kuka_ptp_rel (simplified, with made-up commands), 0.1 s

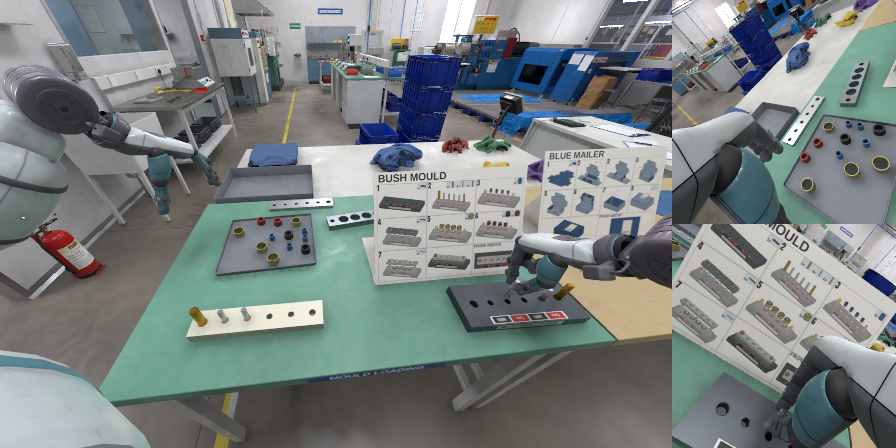R joints 110 64 -83 121 67 -57 32, 674 -199 954, 0 1 -100, 86 51 0, 0, tips 21 42 153, 24 69 156, 8 56 79. L joints 6 65 54 124 76 -91 13, 497 568 1081, 0 0 -100, -100 0 0, 119, tips 21 14 152, 30 -130 154, 6 -130 154. Torso joints 412. Base. Head 26 39. Camera 221 37 1374, 70 33 -64, 43 -90 0

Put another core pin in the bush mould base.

R: PTP_REL {A1 -0.44, A2 0.50, A3 0.16, A4 -1.51, A5 1.05, A6 0.85, A7 -2.25}
R: GRIP(0.3)
